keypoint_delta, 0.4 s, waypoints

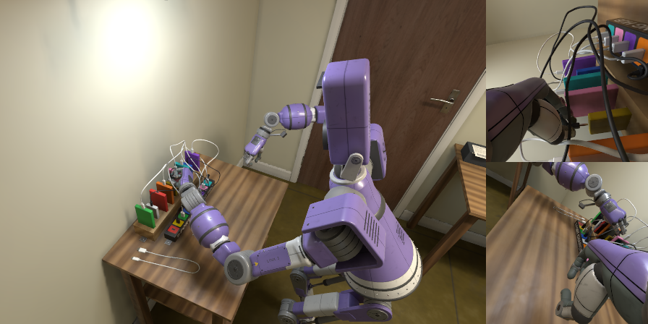R 123 929 1038, -2 100 -3, -68 -3 -74, 10, tips 17 29 106, 18 64 107, 6 44 74, -10 40 66. L -220 896 884, -81 39 43, -37 21 -90, 2, tips 14 -37 124, 23 -53 126, 6 -56 125, -10 -42 56. Base. Camera 1049, 5 66 75, 100 -8 0

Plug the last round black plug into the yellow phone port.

Rt500500500i499500500m500500500r500500499 L500505500501499503498500495t503479492i498512496m499509496r500501500 B500500500
